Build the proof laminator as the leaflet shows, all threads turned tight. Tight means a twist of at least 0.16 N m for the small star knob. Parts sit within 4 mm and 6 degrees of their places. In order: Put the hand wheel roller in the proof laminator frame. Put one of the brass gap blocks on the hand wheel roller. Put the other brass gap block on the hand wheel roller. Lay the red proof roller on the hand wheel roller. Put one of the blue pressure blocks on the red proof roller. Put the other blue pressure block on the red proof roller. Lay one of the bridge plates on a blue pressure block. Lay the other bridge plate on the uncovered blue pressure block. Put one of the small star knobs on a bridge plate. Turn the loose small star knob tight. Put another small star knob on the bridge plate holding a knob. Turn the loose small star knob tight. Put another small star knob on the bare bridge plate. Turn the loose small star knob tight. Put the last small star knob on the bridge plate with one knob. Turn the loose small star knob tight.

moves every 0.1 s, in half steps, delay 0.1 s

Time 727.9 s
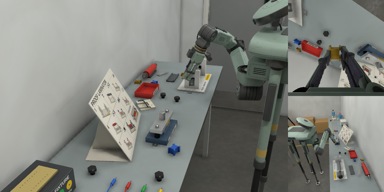C524 R556631626465592517503520402028e638609673

R531490618500530490500e587488478
R531492618497528488500e568494483
R532494616495526487500e548500487
R532498616490524484500e545484480
R533498618486522483500e530482481
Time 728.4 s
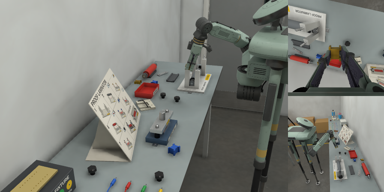C524 R565629658481596520480516403028e656607668

R533500618481520482500e507498496
R530508614477518481500e489502505
R524524595478514483500e489488498
R519538574482510486500e492494500
R511546541490506492500e495512507
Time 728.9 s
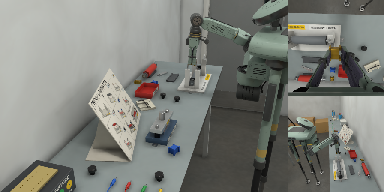C524 R573634685499600502467501406028e656606668

R501546514e504520507
R498528500e505512503
R500508500e500504502
Re498498500
hold
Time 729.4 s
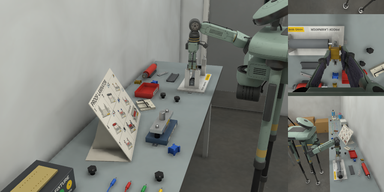C524 R573640687500600500466500406028e657609669

R500500498
R500506498
R498514498498498498500
R498520498
R500524498500500500500
